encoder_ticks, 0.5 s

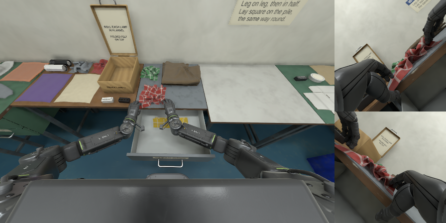R joints 30 18 -72 81 -51 -45 97, 567 9 779, 64 16 -75, 73 18 66, 70, tips 13 -3 105, 18 81 106, 3 80 105, -10 81 102, -23 82 89. L joints 27 45 -71 94 -58 -46 115, 554 180 790, 70 -8 -71, -71 9 -70, 31, tips 13 -17 105, 18 -61 106, 3 -61 105, -11 -61 102, -23 -63 91. Torso joints 731. Base. Head 0 56. Camera 125 1 1389, 56 0 -83, 0 -100 0
2393,2258,1232,2972,1462,1538,3151,70,13,-3,105,18,81,106,3,80,105,-10,81,102,-23,82,89,2359,2558,1236,3121,1388,1530,3352,31,13,-17,105,18,-61,106,3,-61,105,-11,-61,102,-23,-63,91,731,0,0,2048,2046,2686

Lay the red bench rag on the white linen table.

2394,2249,1233,2952,1445,1545,3166,70,13,-2,105,18,80,106,3,80,105,-10,81,102,-23,82,89,2360,2550,1237,3105,1380,1533,3362,31,13,-18,105,18,-61,106,4,-61,105,-11,-61,102,-24,-62,92,731,0,0,2048,2044,2685
